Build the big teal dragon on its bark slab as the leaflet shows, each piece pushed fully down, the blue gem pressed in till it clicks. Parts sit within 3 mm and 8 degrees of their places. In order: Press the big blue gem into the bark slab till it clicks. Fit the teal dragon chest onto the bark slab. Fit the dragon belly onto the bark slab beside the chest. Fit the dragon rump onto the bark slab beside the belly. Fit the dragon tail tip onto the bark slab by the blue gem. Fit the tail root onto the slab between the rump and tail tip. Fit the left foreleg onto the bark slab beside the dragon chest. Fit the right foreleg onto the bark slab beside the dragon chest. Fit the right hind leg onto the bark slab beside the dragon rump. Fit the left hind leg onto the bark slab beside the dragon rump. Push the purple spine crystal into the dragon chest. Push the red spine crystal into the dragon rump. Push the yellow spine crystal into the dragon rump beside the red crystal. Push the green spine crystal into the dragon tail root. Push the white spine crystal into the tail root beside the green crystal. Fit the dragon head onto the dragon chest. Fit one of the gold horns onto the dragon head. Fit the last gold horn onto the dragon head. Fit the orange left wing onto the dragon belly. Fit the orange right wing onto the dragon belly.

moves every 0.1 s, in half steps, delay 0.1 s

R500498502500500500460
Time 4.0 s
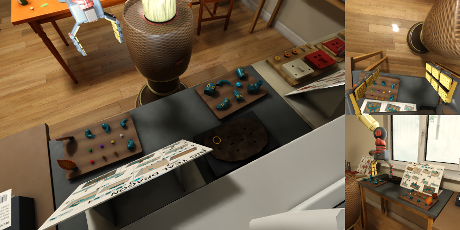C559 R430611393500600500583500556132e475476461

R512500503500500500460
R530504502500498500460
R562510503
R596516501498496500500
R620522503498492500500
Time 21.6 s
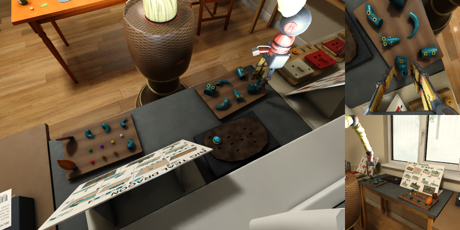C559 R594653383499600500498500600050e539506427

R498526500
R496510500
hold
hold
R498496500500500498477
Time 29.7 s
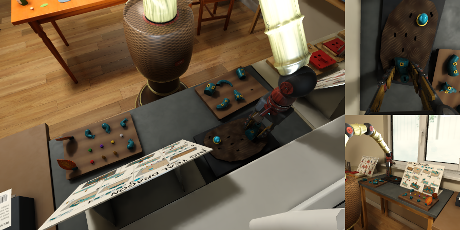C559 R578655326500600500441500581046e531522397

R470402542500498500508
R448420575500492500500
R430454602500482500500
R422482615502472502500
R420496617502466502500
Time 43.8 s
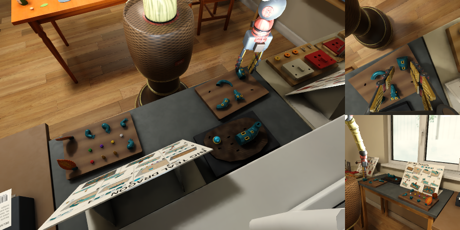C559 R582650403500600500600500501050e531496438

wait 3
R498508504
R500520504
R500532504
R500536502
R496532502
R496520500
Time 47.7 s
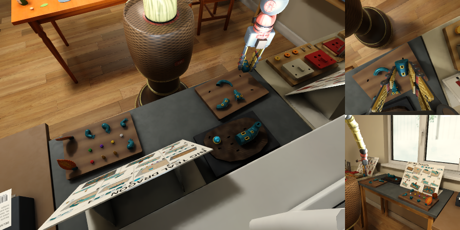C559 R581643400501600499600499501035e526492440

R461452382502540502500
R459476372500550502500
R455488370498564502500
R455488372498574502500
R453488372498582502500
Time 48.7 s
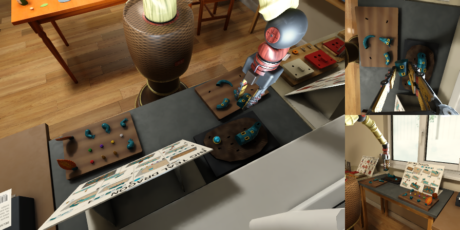C559 R561629339501600501551501414035e517498412

R462546390498532500500
R469576410498518500500
R479590445496508500500
R488582473
R494560494
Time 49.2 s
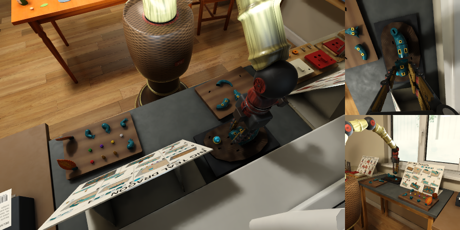C559 R553643314500600502527502404035e517515394

R496536502498500500500
R498516502
hold
hold
hold
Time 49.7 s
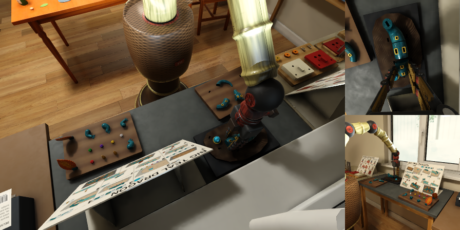C559 R552652313500600500527500404035e518520390

R500496502
hold
hold
R500496504
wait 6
R502496502
R504496502
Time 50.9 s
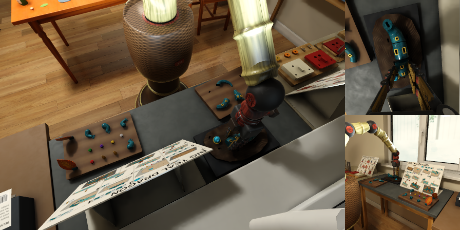C559 R552652313500600500527500404035e518520391

R506498502500502500500
R504498502
R504500502
R502504502
R500508502
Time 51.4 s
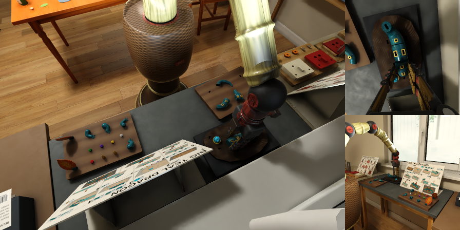C559 R553652313500600500526500403035e519520390

R498508502
R498506502498500498500
R498506502
R498506502
R500508500
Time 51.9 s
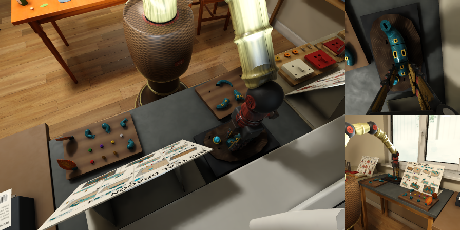C559 R554655313501600500526499403035e519521390

R500508500
R500508502
R498512502
R500498500
hold
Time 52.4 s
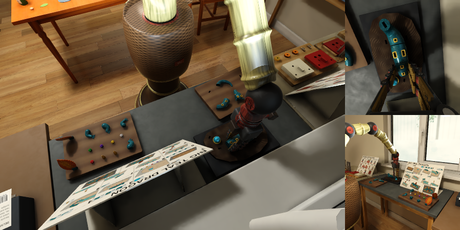C559 R554656313501600500526500403035e519523389

hold
hold
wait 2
R498496502500500500500
hold
hold
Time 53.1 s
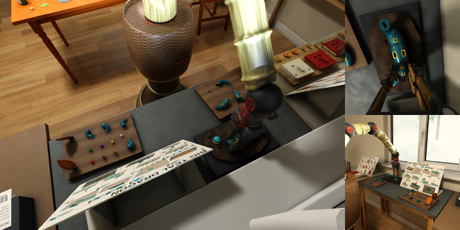C559 R554656313500600500526500403035e519523389

hold
R498496502500500500510
R500498502
hold
hold
hold
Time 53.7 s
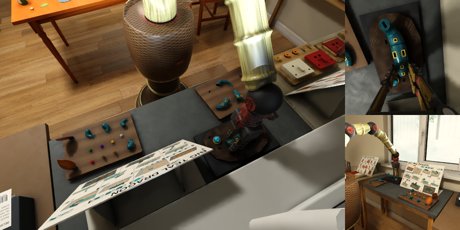C559 R554656313500600500526500403038e519523389

hold
hold
R498486502
R498470502498500500540
R499448518498500500540
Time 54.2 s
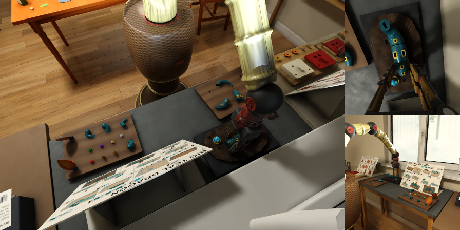C559 R554655313500600500526500403045e519522389

R503432546500498500540
R507440582500486500540
R508464610500468500540
R509490628502448500533
R509500630502430500500
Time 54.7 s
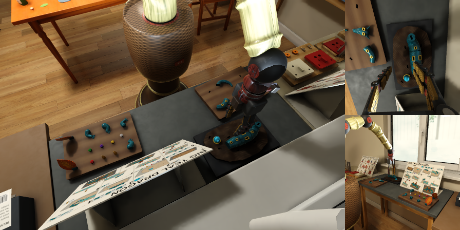C559 R555644334501600499545499411076e518506405

R509504628502416502500
R509506624502406502500
R509506624502406500500
R509506628502410500500
R509510628502424500500
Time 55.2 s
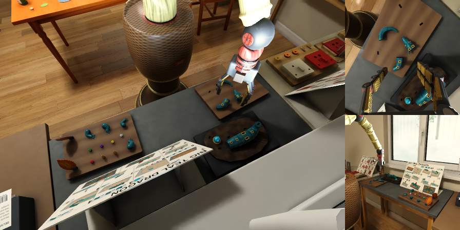C559 R558646362500600499592499460092e518498418

R507516624502442500500
R506528606502462500500
R505536582502480500500
R503538554
R499530526
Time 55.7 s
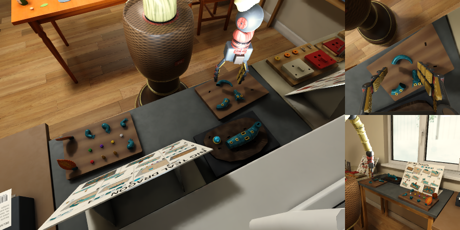C559 R560653390500600499600500497092e521496431

R498518508
hold
hold
hold
hold
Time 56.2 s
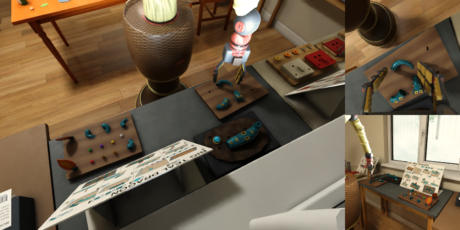C559 R560656391500600500600500497092e522497430

hold
hold
R496498500
R496498498
hold
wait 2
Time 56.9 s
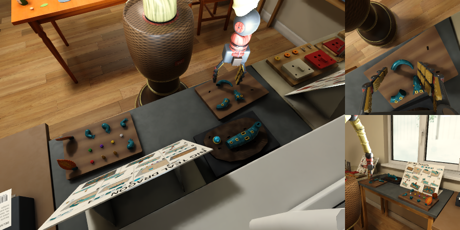C559 R560656390500600500600500497092e522497430

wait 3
R496510502
R496524502
R496530500
R496522500
R496512502
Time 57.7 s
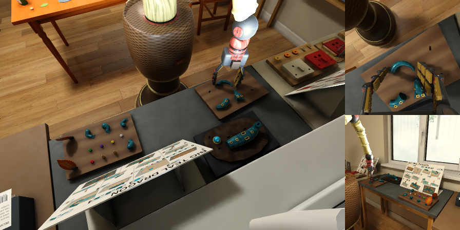C559 R560662390500600500600500497092e525500427

hold
R498496500
R498496500500500500477
hold
R498498500
hold
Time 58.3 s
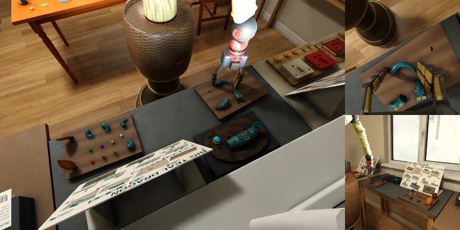C559 R560662390500600500600500497092e525501427

hold
hold
hold
hold
hold
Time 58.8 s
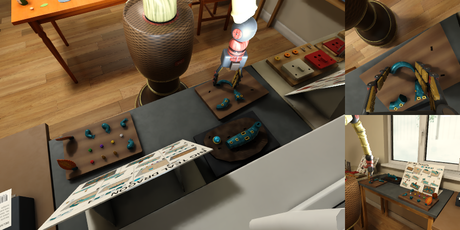C559 R560662390500600500600500497079e525501427

hold
hold
R498492500
R498486500
R498478500
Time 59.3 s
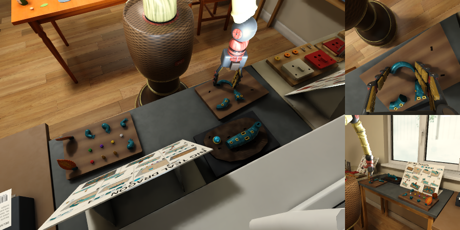C559 R560662390500600500600500497078e525501427

R496474500
R496480500
hold
hold
hold
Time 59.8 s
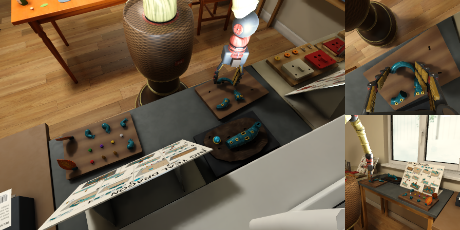C559 R559658390500600500600500497078e523498429

R498496502
R498496502
hold
R498496502
hold
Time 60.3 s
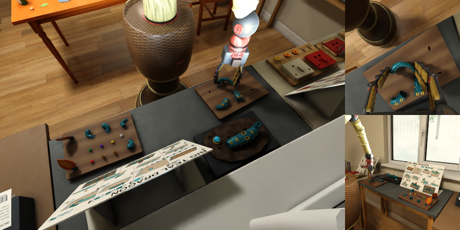C559 R560658391500600500600500497078e523498429

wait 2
R496482492
R491468476500498500500
R481460443500492500500
R469464410500482500500
R461474384500468500500
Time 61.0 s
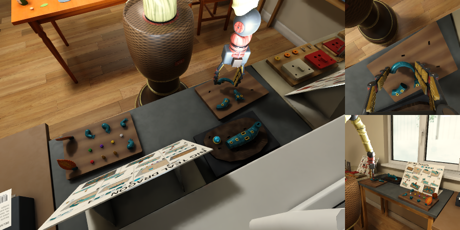C559 R557652383500600500600500501078e520496428

R461482374500452500500
R459488374498436500500
R459488374498424500500
R459488376496422500500
R459488374496428500500
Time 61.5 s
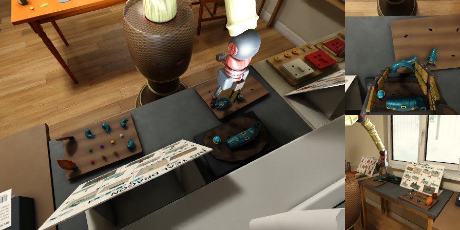C559 R546649348501600501583498556078e514502411

R459494376498442500500
R461500382498456500500
R468514400498474500500
R476524425496488500500
R486528459
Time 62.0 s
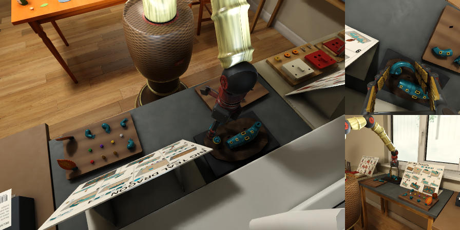C559 R538650322501600502560498580078e510510397

R495524486
R500512502
hold
hold
R500498502
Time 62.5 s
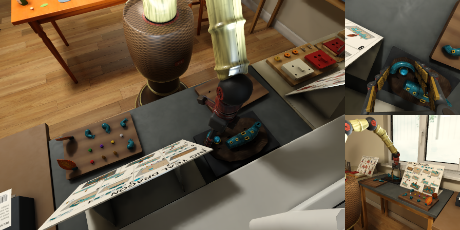C559 R537654319501600500560500580078e510515393

hold
hold
hold
R502496502
hold
hold
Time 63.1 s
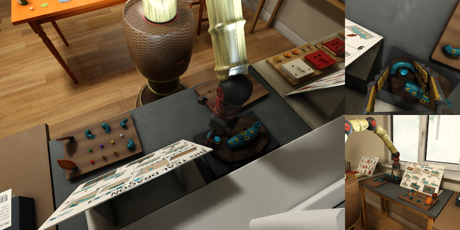C559 R537655319501600500560499580078e510515393

hold
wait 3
R500498502502498500500
R502498502506498500500
R502502502506498500500
R500506502
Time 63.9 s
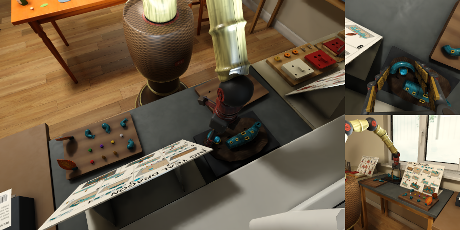C559 R537655319501600502559498581078e510516392

R498508502
R500506502
R500506502
R500508502
R500508502
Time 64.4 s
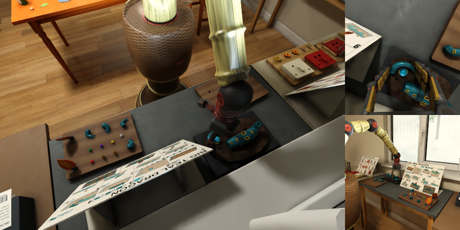C559 R538657319501600503559497581078e511518391

R500508502
R500508502
R500512502
R500498500500500500500
R500498502
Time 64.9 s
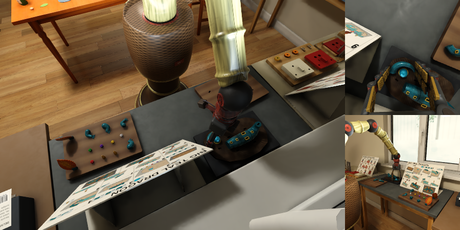C559 R538659319500600502559498581078e511519390

hold
hold
hold
hold
R500496502
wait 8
R500496502500500500510
R500498502
R500498502502498498500
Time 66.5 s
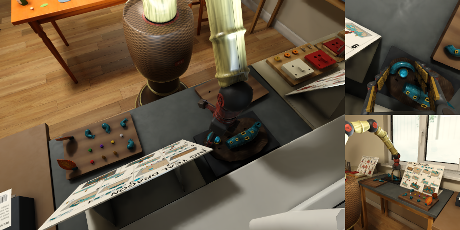C559 R538658319500600503559498581078e511518391

hold
hold
hold
R498498504
hold
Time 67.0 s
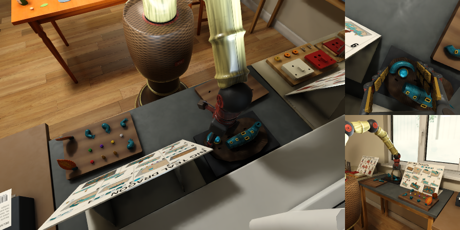C559 R538659319501600504558496581088e511519390

R498490502
R500476502
R504454508
R511426523
R523414545496514502460
